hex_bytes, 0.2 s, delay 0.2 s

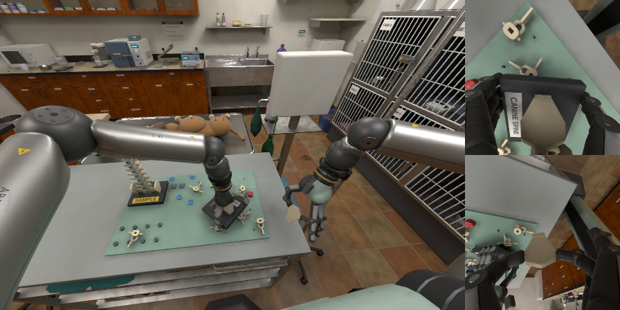R 207 486 251, -36 90 -24, 47 -4 -88, 40, tips 0 -33 130, 23 78 145, 0 25 131, -23 83 143. L -6 572 300, 17 98 -11, -65 3 -76, 114, tips 0 66 146, 23 -65 146, 0 -66 147, -23 -66 147. Base. Camera 636, 0 67 74, 100 0 0

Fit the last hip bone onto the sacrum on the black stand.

800800800800800800CBD800800800800800800800800800800800800800800800800800800368800800800800800800800800800800800800800800800
